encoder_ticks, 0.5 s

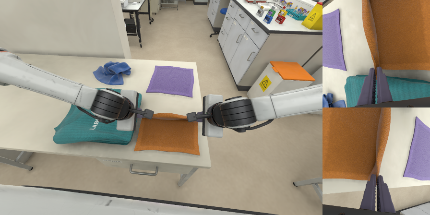R joints 105 35 -126 127 -133 59 15, 458 -114 915, 51 12 -85, 86 2 51, 5. L joints 103 38 -124 129 -134 62 16, 453 126 914, 51 -10 -86, -86 -2 -51, 5. Torso joints 402. Base. Head 6 52. Camera 145 7 1364, 62 6 -78, 10 -100 0
3241,2451,616,3495,533,2716,2223,5,3222,2477,633,3511,527,2749,2230,5,402,0,0,2048,2113,2635

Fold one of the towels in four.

3183,2451,599,3579,411,2797,2323,6,3166,2472,610,3595,405,2828,2335,7,403,0,0,2048,2113,2635
